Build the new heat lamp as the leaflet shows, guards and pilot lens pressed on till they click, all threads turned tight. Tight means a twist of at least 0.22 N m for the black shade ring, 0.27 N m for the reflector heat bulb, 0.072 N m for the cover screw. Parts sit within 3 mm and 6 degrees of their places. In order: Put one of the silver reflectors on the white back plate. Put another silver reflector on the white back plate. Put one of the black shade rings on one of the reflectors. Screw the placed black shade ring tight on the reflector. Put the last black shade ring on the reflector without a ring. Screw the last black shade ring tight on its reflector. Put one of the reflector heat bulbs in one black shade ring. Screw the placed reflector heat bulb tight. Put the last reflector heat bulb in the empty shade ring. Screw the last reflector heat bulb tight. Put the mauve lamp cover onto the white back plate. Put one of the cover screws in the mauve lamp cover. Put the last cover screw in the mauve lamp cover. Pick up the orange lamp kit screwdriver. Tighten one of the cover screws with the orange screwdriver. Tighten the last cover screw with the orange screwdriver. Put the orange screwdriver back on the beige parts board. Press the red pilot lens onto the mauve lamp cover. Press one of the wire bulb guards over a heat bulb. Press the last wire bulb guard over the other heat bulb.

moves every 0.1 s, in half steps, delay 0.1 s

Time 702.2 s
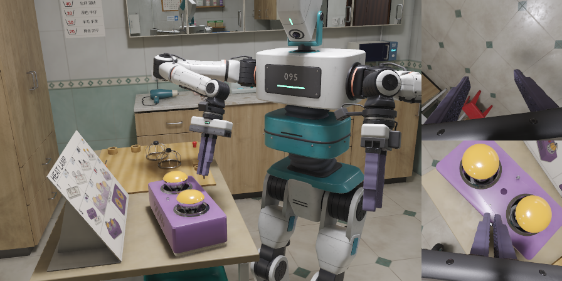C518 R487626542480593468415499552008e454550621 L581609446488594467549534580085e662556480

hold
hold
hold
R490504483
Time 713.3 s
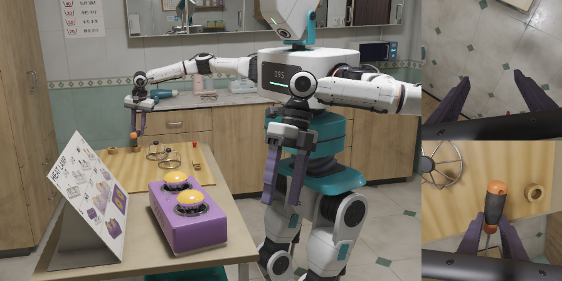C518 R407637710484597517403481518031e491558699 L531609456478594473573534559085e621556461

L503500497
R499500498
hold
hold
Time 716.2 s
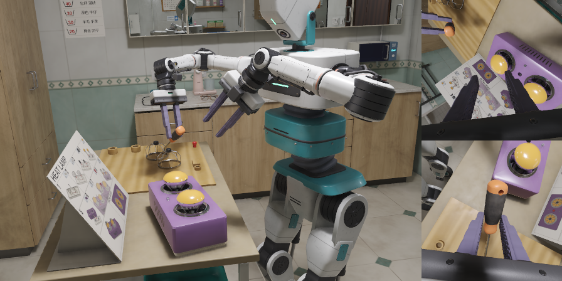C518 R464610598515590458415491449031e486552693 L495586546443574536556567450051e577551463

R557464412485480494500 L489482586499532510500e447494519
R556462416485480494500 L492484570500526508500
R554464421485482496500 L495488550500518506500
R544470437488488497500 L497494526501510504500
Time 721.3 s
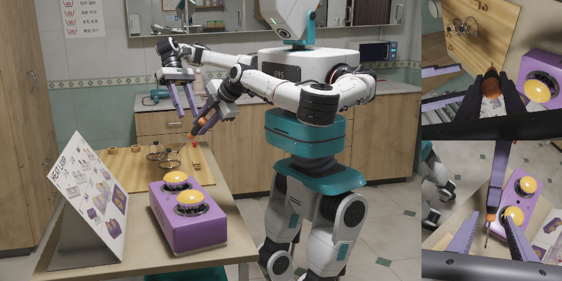C518 R476587580528582450425486436050e480546685 L484595570448571547539569439031e556556473

L516478455486498484500
L521474446482500481500
L521472444479500478500
L517474445478500475500
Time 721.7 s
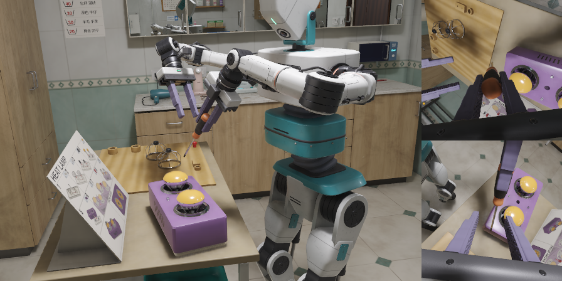C518 R476587580528582450425486436050e480546684 L489589559460584537549554431031e558547473

L510480449478500475500
L505484450480500476500e486458521
L501486451480500476500
L494488453478500475500
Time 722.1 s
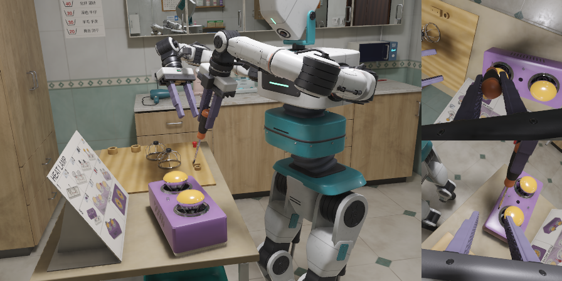C518 R476587580528582450425486436050e480546684 L490586549475594524556535425031e556540476

L485492455478500475500
L477492454477500477500
L474494458479498480500
L474496466482498483500
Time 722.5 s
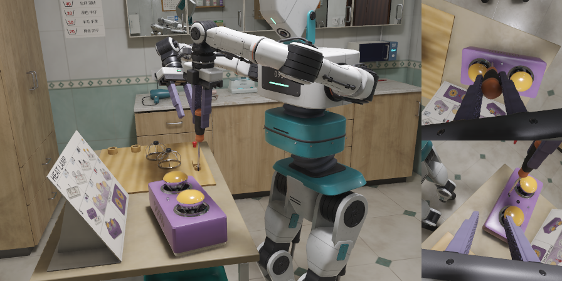C518 R476587580528582450425486436050e480546684 L486583537496600507561508421031e546533488

L479498478489500489500
L490500489
hold
hold
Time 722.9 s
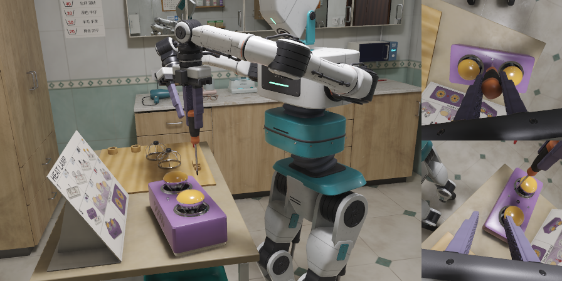C518 R476587580528582450425486436050e480546684 L483583534501600502561501421031e543532492

hold
L499516502
L500534500
L501540498
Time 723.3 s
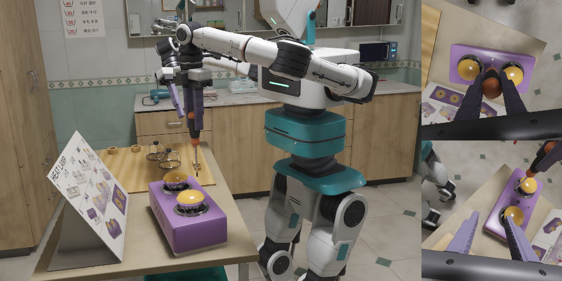C518 R476587580528582450425486436050e480546685 L483587534500600501561501421031e543534491

L500536500500492500500
L500520500500454500500
L500506500500414500500
L500500500500396500500
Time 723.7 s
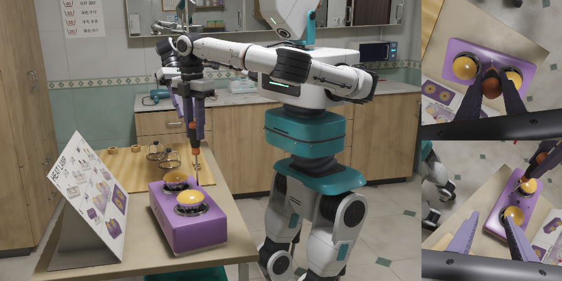C518 R476587580528582450425486436050e480546685 L483592534500600501578501438031e543536490

L500498500502392501500e508480500
L500498500502392501500
L500498500500392500500
L498498499500392500500
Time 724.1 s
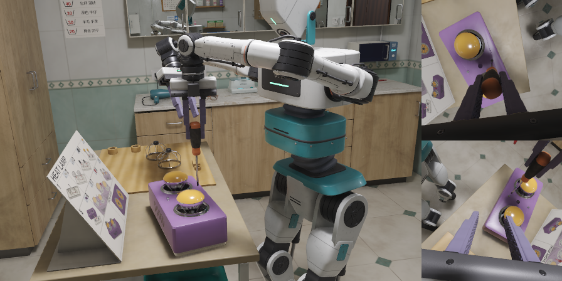C518 R476587580528582450425486436050e480546684 L483592534499600501599501515031e545533490

L500500500500394500500
L500500500502394501500
L500498500501392502500e507476506
L501500498500392500500
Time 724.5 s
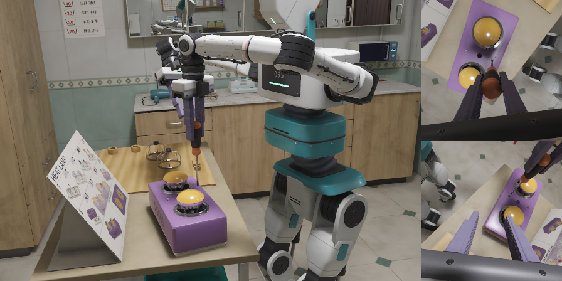C518 R476587580528582450425486436050e480546684 L483592534498600501556501583031e546530491

L500500500500392500500
L500500500500392500500
L500498500500392500500
L500498500500392500500
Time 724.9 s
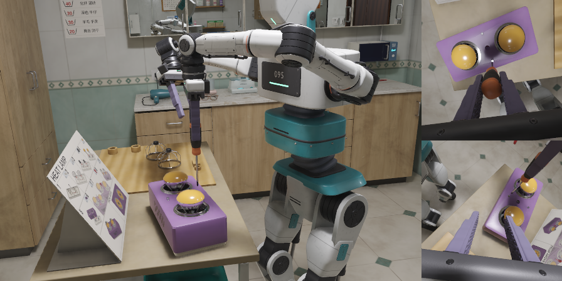C518 R476587580528582450425486436050e480546684 L483592534498600499476501597031e547525493

L500500500500392500500e504474516
L500500500500392500500
L500498500500392500500
L502498501500392500500
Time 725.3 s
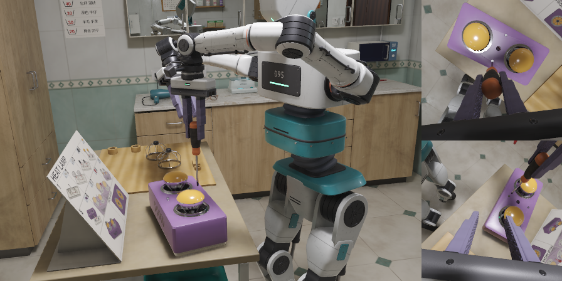C518 R476587580528582450425486436050e480546684 L483592534500600498412501548031e547520496

L502500501500396500500
L500500500500412500500
L500500500500432500500
L500498500500462500500
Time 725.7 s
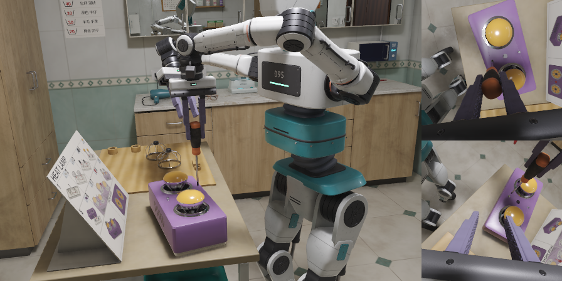C518 R476587580528582450425486436050e480546684 L483592534501600498404501472031e548516499

L500498500500488500500
hold
hold
L500512500
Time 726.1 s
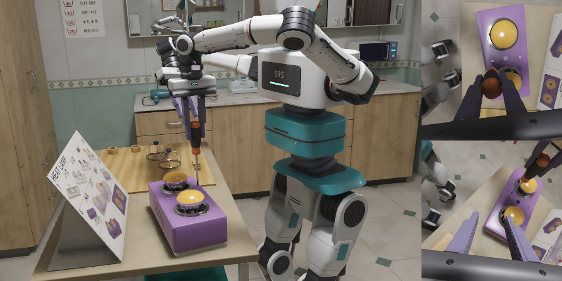C518 R476587580528582450425486436050e480546685 L483592534501600498406501467031e548515500

L501522498
L501522498502498501500
L502514501
L500510500
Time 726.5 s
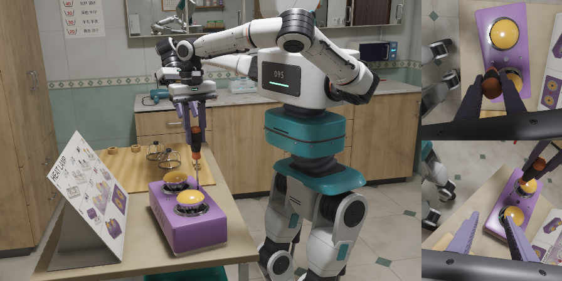C518 R476587580528582450425486436050e480546685 L483596534501600499406501466031e548517499

L500510500
L500508500
L500508500498508499500
L500508500498546499500
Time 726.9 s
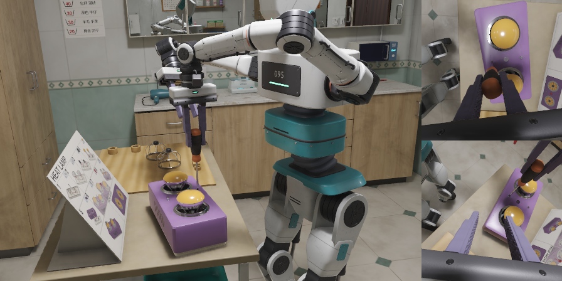C518 R476587580528582450425486436050e480546685 L483597534501600499406501467031e547517498

L501508498498588499500e498514491
L501508498500606500500
L501508498500608500500
L501506498498608499500
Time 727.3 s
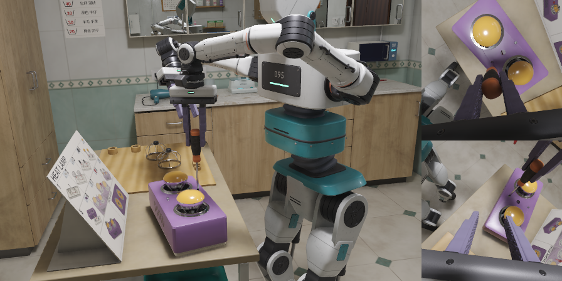C518 R476587580528582450425486436050e480546685 L483598534500600499408500540031e547521496

L501506498498610499500
L499506498500610500500
L499506498500610500500
L500506500498610499500
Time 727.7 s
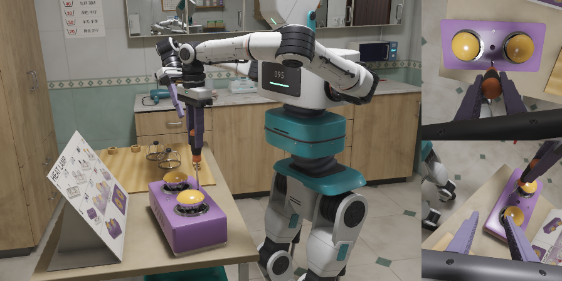C518 R476587580528582450425486436050e480546685 L483598534498600499458500591031e546525493

L500506500498608499500e498516491
L501506498500608500500
L501506498500610500500
L500506500498610499500
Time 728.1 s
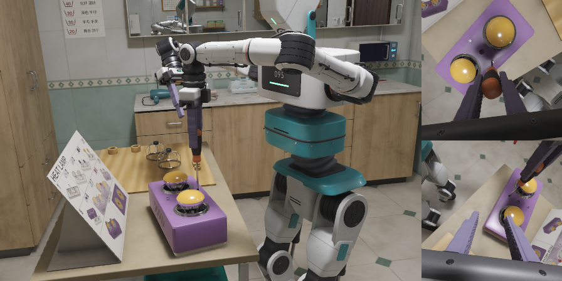C518 R477587580528582450425486436050e480546684 L483598534498600500539501592031e546529491

L500506500498608499500
L501506498498608499500
L501506498500610500500e497516495
L501506498500610500500
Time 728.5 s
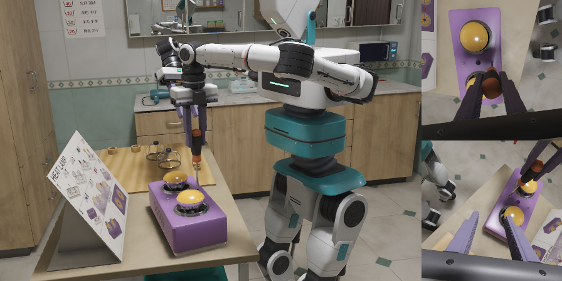C518 R477587580528582450425486436050e480546684 L483598534498600501594501533031e545534489

L500506500498608499500
L500506500498608499500
L501506498498610499500
L501506498498610499500
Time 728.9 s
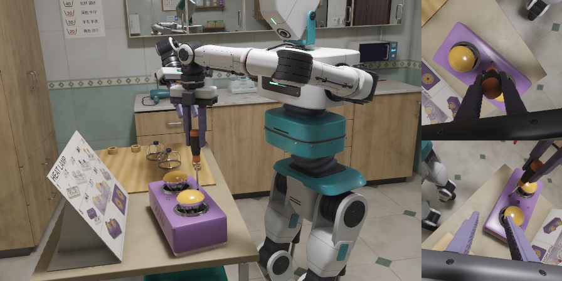C518 R476587580528582450425486436050e480546685 L483598534500600502588501453031e544537489

L501506498498608499500
L501506498498598499500e495506503
L501506498498582499500
L501506498498550499500
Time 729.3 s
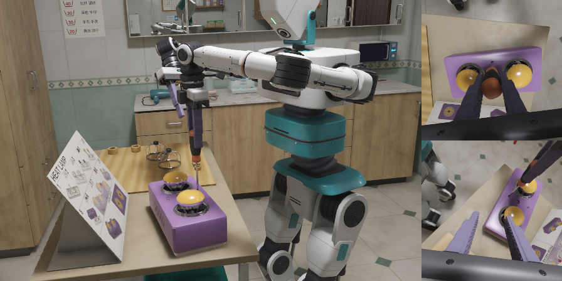C518 R476587580528582450425486436050e480546684 L483598534501600501531501405031e543539489

hold
hold
hold
L501498498
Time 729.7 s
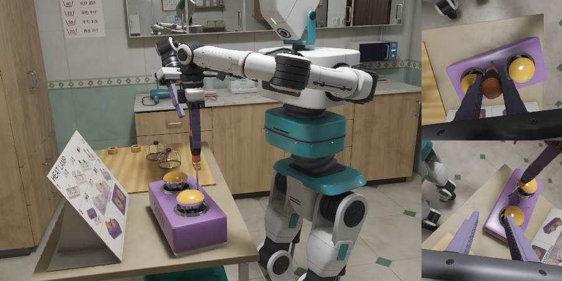C518 R477587580528582450425486436050e480546684 L483598534501600501517501401031e543540489

L501492498500492500500
L500490500500454500500
L500494500501414498500
L499498502500396500500
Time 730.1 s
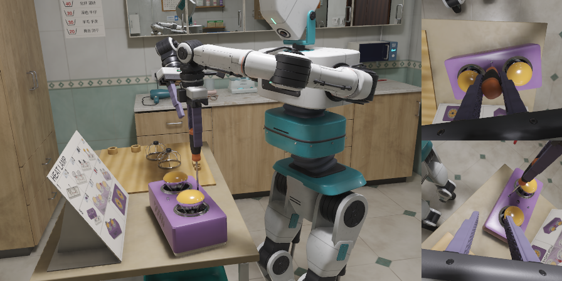C518 R476587580528582450425486436050e480546684 L483597534501600501540501409031e543539489

L498500501500392500500
L500500500502392501500e506482500
L500498500502392501500
L500498500502392501500
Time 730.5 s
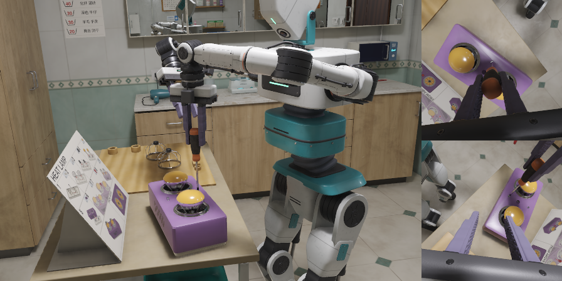C518 R476587580528582450425486436050e480546685 L483597534499600502595501468031e544536489

L498500499502394501500
L501500498500394500500
L500498500500392500500e504478507
L499498502500392500500
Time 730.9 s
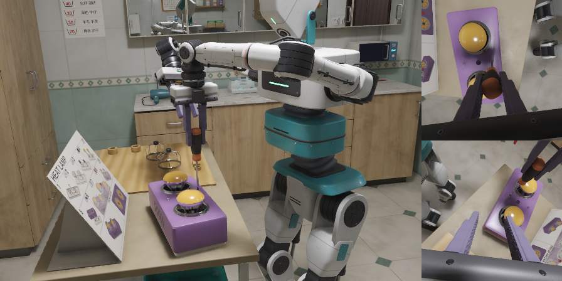C518 R476587580528582450425486436050e480546684 L483597534498600501588501548031e545533489

L500500500502392501500
L500500500502392501500
L501500498500392500500
L500498500500392500500e503474513
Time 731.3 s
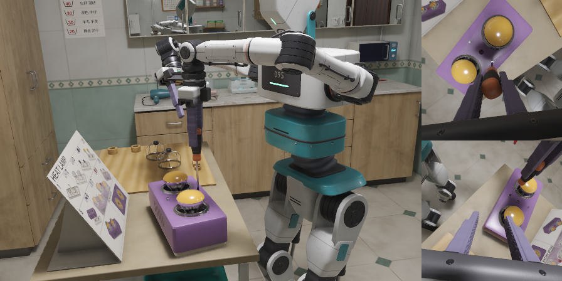C518 R476587580528582450425486436050e480546684 L483597534498600500514501599031e546528491

L500500500500392500500
L500500500500392500500
L501500498500392500500
L501498498500392500500
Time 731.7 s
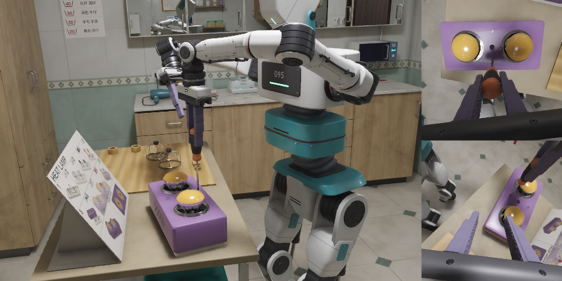C518 R476587580528582450425486436050e480546684 L483597534499600498436501577031e547523494

L500498500502392501500e504476516
L500498500500392500500
L500500500500396500500
L502500501500418500500
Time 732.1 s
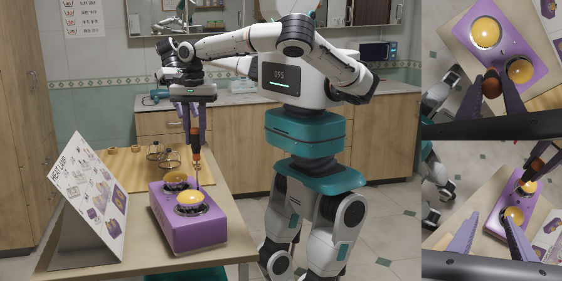C518 R476587580528582450425486436050e480546684 L483597534500600498400500506031e547518498

L500500500500446500500
L500508500500474500500
L500514500500500500500
L502512501500544500500
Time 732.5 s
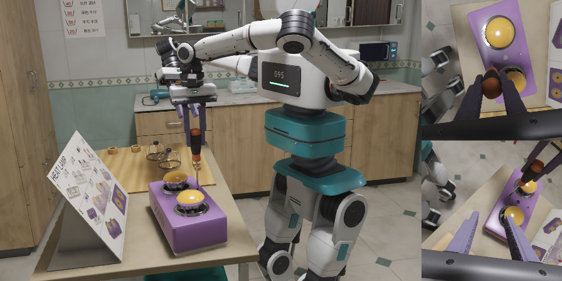C518 R476587580528582450425486436050e480546684 L483598534501600499402500481031e547517499

L500508500498586499500
L501508498500606500500
L501508498501610498500
L501508498500610500500
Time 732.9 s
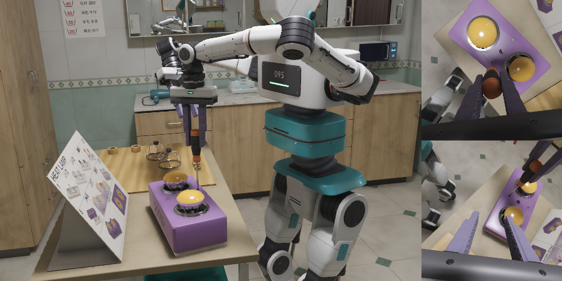C518 R476587580528582450425486436050e480546685 L483598534499600498410500543031e547521496

L501508498498610499500e497520487
L501508498498610499500e497518489
L501508498499610498500e497522489
L501508498499610498500e497524489
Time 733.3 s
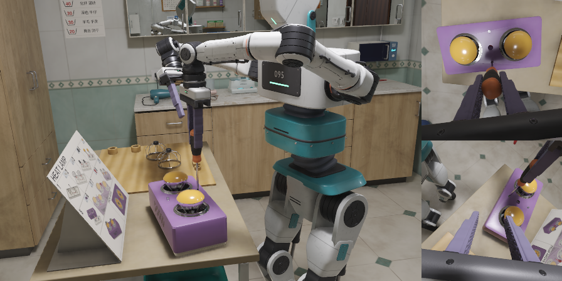C518 R477587580528582450425486436050e480546685 L483598534498600499471500596031e546525493

L501508498498610499500e497524489
L501508498500610500500e497522489
L501508498498610499500
L501508498498610499500
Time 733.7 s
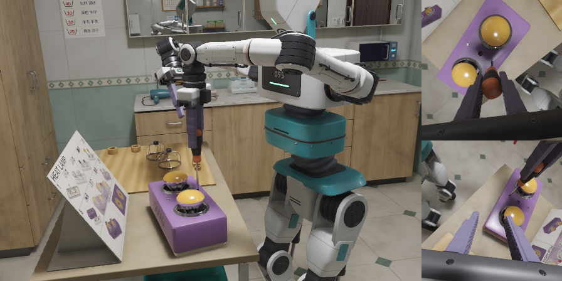C518 R477587580528582450425486436050e480546685 L483598534498600501551501586031e546529491

L501508498498610499500
L501508498498610499500
L501508498498610499500
L499508498498610499500
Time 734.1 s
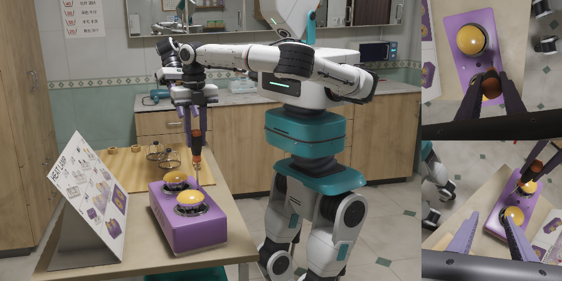C518 R477587580528582450425486436050e480546684 L483598534498600502598501520031e545534489

L499508498498610499500e494514500
L501508498498610499500e496510501
L501508498498610499500
L501508498498610499500
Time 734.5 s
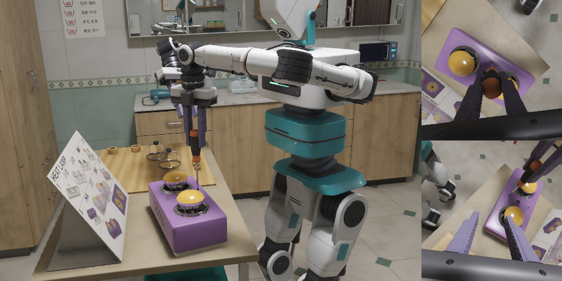C518 R477587580528582450425486436050e480546684 L483598534500600502581501441031e544537489

L501508498500606500500
L501508498500584500500
L501508498500558500500
L498508499498530499500
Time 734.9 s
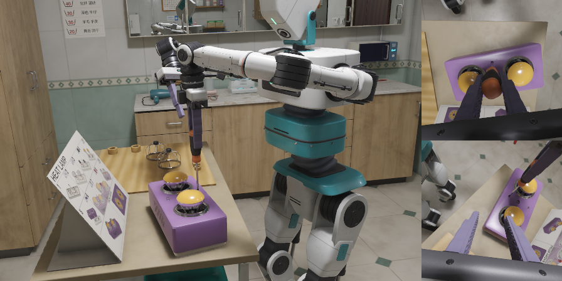C518 R477587580528582450425486436050e480546684 L483598534501600501525501403031e543540489

hold
L501508498500504500500
hold
L501508498500500500500
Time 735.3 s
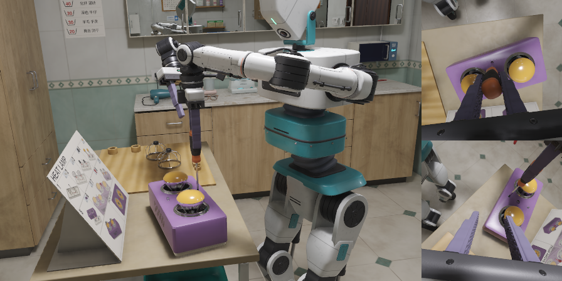C518 R477587580528582450425486436050e480546684 L483598534501600501516501401031e543540489

hold
hold
hold
L499500498
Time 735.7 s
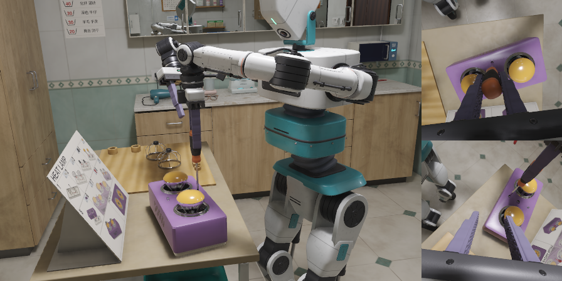C518 R477587580528582450425486436050e480546684 L483598534501600501517501401031e543540489

L499494498500494500500
L500492500500454500500
L500494500500414500500
L500498500500396500500e506482500
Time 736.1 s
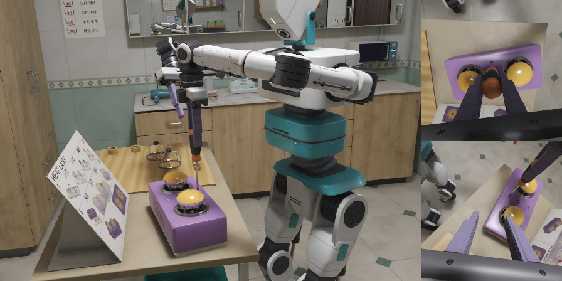C518 R476587580528582450425486436050e480546684 L483597534501600501540501409031e543539489

L500500500500392500500
L500500500502392501500
L500498500502392501500
L500498500502392501500
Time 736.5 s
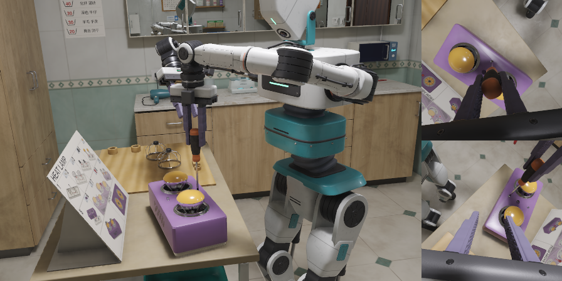C518 R476587580528582450425486436050e480546684 L483597534499600502595501468031e544536489

L498500501500392500500e505480503
L498500499500392500500
L500498500502394501500
L500500500502394501500
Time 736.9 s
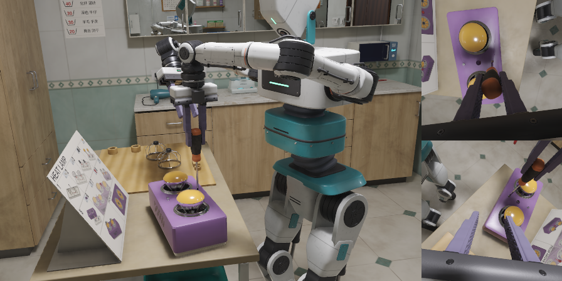C518 R476587580528582450425486436050e480546684 L483597534498600501588501548031e545532490

L500500500500392500500
L500498500500392500500e503476511
L500500500500392500500
L500500500502392501500
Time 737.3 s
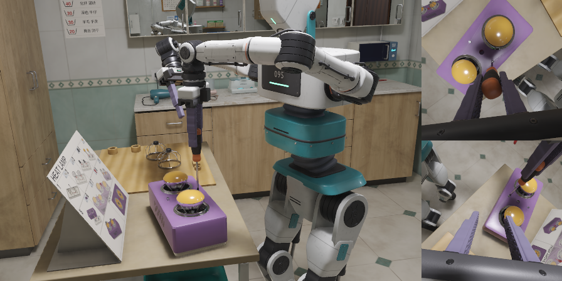C518 R476587580528582450425486436050e480546684 L483597534498600500524501597031e546528491

L501500498500392500500
L500498500500392500500e502476515
L502500501500392500500
L500498500500392500500
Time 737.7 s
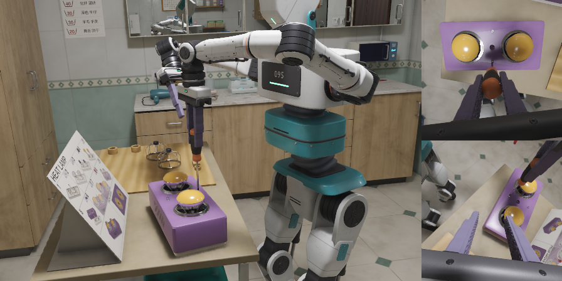C518 R476587580528582450425486436050e480546684 L483597534499600498444501583031e547524493

L501500498500392500500
L500500500500392500500e504476518
L500498500502396501500
L500498500500418500500
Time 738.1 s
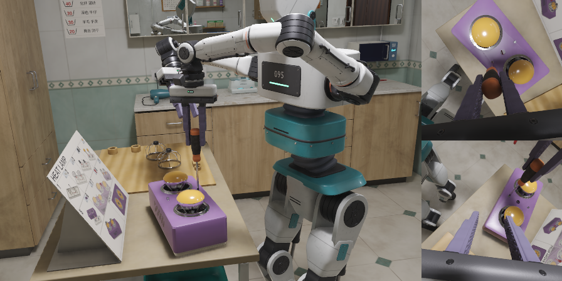C518 R476587580528582450425486436050e480546684 L483597534500600498401500515031e547519497

L500500500500446500500
L502508501500472500500
L502514501500500500500
L500512500500546500500
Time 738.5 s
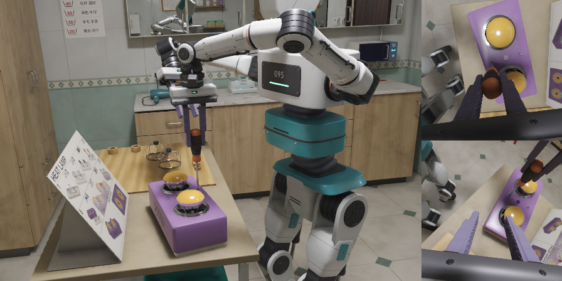C518 R476587580528582450425486436050e480546684 L483598534500600498402500482031e547517498

L501510498500588500500
L501510498500606500500
L499510498499610498500
L498510499499610498500
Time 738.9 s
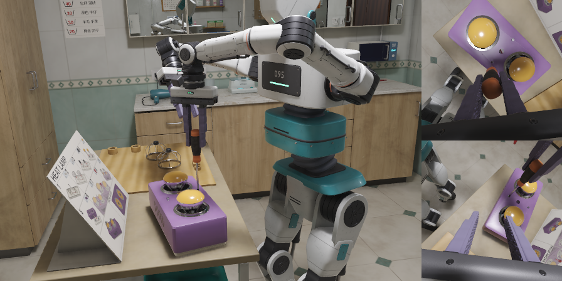C518 R477587580528582450425486436050e480546685 L483598534499600498410500543031e547520496

L501510498498610499500e497520487
L501510498500610500500e499518487
L501510498500610500500
L501510498498610499500
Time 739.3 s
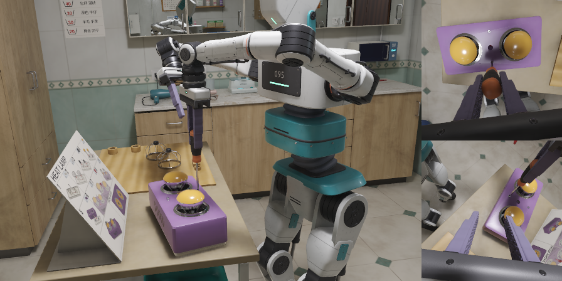C518 R477587580528582450425486436050e480546685 L483598534498600499471500596031e546525493

L501510498498610499500
L501510498499610498500
L501510498499610498500
L501510498498610499500
